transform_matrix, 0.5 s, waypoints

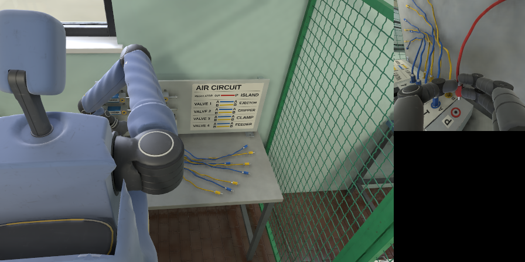R 795 -109 99, 11 -60 -79, -4 79 -61, 2, tips 0 -15 158, 15 6 161, -15 15 161. Base. Camera -428 -253 1289, 73 -11 -68, -11 -99 5
matrix: -0.993 -0.042 0.114 0.795 -0.102 0.793 -0.600 -0.109 -0.065 -0.608 -0.792 0.099; gripper: 0.002; thumb: 0.000 -0.015 0.158; index: 0.015 0.006 0.161; middle: -0.015 0.015 0.161
base: 0.000 0.000 0.000

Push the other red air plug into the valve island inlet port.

matrix: -0.992 -0.039 0.123 0.808 -0.106 0.796 -0.596 -0.108 -0.075 -0.604 -0.793 0.097; gripper: 0.000; thumb: 0.000 -0.001 0.150; index: 0.015 -0.007 0.153; middle: -0.015 0.000 0.153
